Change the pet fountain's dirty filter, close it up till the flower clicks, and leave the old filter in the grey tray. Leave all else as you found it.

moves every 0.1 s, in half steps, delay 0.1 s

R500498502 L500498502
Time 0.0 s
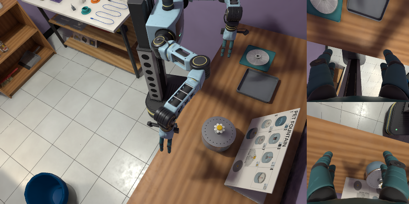C558 R486743347500600500528500596112t519434631i519566631m481566631r481434631e527694411 L575735478500600500471500404112t519566631i519434631m481434631r481566631e580700552

B501497497
B503490489
L498500502 B507481477
B510471466
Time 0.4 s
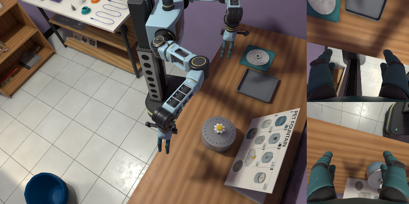C558 R481742344500600500531500595112t519434631i519566631m481566631r481434631e523694405 L574735472500600500468500405112t519566631i519434631m481434631r481566631e581700545

R497504495 B512461455
B514453447
B516447439
B517442433
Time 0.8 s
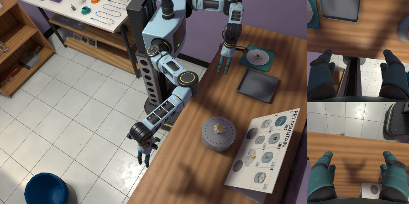C558 R454742326500600500545500589112t519434631i519566631m481566631r481434631e505694381 L565735439500600500455500411112t519566631i519434631m481434631r481566631e583700511

B517439430
B518437428
B518437428
B517440431
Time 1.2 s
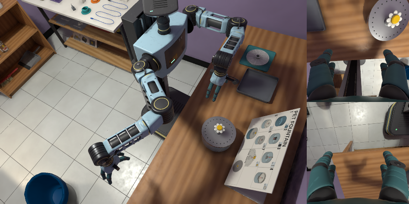C558 R412743309500600500562500578112t519434631i519566631m481566631r481434631e474694353 L544735397500600500437500422112t519566631i519434631m481434631r481566631e577700463

B516444436
B515449442
L501498506 B513456449
B511465459
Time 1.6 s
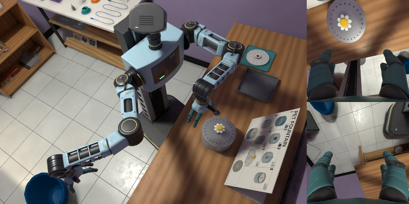C558 R376743301500600500575499566112t519434631i519566631m481566631r481434631e445694334 L521735366500600500425500434112t519566631i519434631m481434631r481566631e565700426

B508474469
B506484481
hold
hold
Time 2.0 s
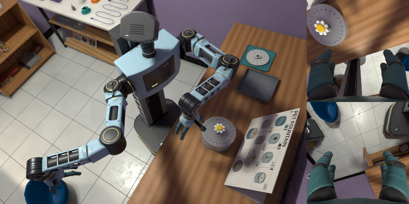C558 R362743300500600500579499561112t519434631i519566631m481566631r481434631e434694329 L511735356500600500421501439112t519566631i519434631m481434631r481566631e559700413

hold
hold
hold
hold
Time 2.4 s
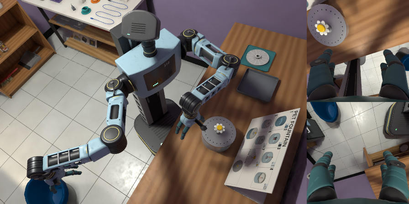C558 R363742301500600500579500562112t519434631i519566631m481566631r481434631e433694329 L511735356500600500421500439112t519566631i519434631m481434631r481566631e559700413

hold
hold
hold
hold
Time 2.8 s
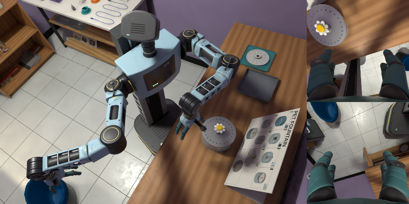C558 R363742301500600500579500562112t519434631i519566631m481566631r481434631e434694329 L512735356500600500421500439112t519566631i519434631m481434631r481566631e559700413

hold
L513504506t500493500i500507500m500507500r500493500e507492505
L529512509t500488500i500512500m500512500r500488500e521484518
L554524516t500488500i500512500m500512500r500488500e539478534
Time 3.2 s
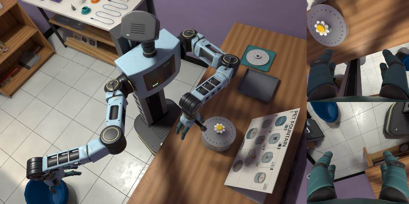C558 R363743301500600500579500562112t519434631i519566631m481566631r481434631e434694329 L513736357500600500421500439103t519559631i519440631m481440631r481560631e561699414

L576532520t500489500i500511500m500511500r500489500e549486544
L593540523t500489500i500511500m500511500r500489500
L601544525t500489500i500511500m500511500r500489500
L605546525t500496500i500511500m500511500r500489500
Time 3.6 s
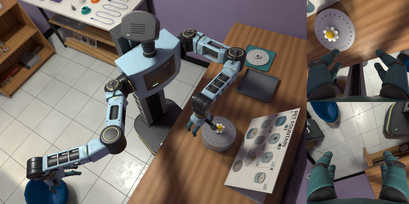C558 R363742301500600500579500562112t519434631i519566631m481566631r481434631e433694329 L528743360500600500421500439075t519545631i519453631m481453631r481547631e570698423

L605548525t500493500i500511500m500511500r500489500
L599548524t500496500i500503500m500503500r500497500
L587548522t500491499i500512499m500512499r500488499
L564542518t500500499i500499500m500499500r500501500
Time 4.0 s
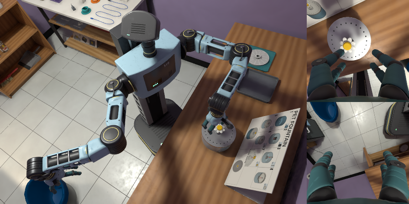C558 R363742301500600500579500562112t519434631i519566631m481566631r481434631e433694329 L545751364500600500421500439059t519538631i519463631m481463631r481537631e578703433

L543534512t500502500
L521520508i500495500m500495500r500505500
hold
hold
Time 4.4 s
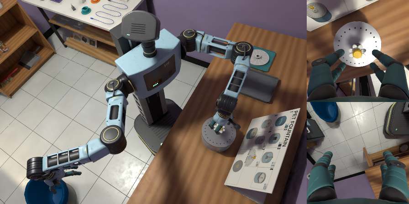C558 R363743301500600500579500562112t519434631i519566631m481566631r481434631e433694329 L551756365500600500421500439063t519540631i519461631m481461631r481539631e580705436

hold
L500500502500498500500
hold
L499508504t500495500i500505500m500505500r500495500
L499520504498500500500
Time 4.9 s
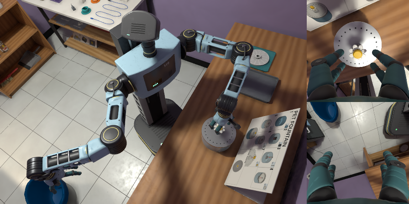C558 R363743301500600500579500562112t519434631i519566631m481566631r481434631e433694329 L551756365500600500422500438063t519540631i519461631m481461631r481539631e580705436

L501534506t500495500i500505500m500505500r500495500
L501542504t500495500i500505500m500505500r500495500
L501540504t500495500i500505500m500505500r500495500
L499532504t500495500i500505500m500505500r500495500
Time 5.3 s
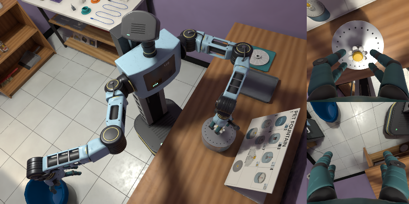C558 R363742301500600500579500562112t519434631i519566631m481566631r481434631e433694329 L551762365500600500422500438050t519533631i519467631m481467631r481533631e580708436

L499520504t500495500i500505500m500505500r500495500
Lt500495500i500505500m500505500r500495500
Lt500495500i500506500m500506500r500494500
Lt500499500i500501500m500501500r500499500
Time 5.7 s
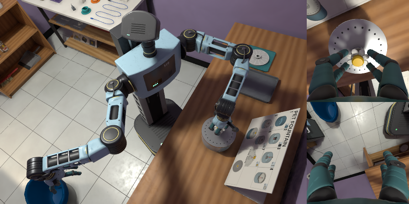C558 R363743301500600500579500562112t519434631i519566631m481566631r481434631e433694329 L551765365500600500422500438040t519528631i519472632m481472632r481528632e580709437

Lt500496499i500506499m500506499r500494499
Lt500493498i500511497m500511497r500489497
hold
hold
Lt500496499i500507498m500506498r500494498
hold
L501498504
Lr500493499
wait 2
L499494504
L499492504
L499490504
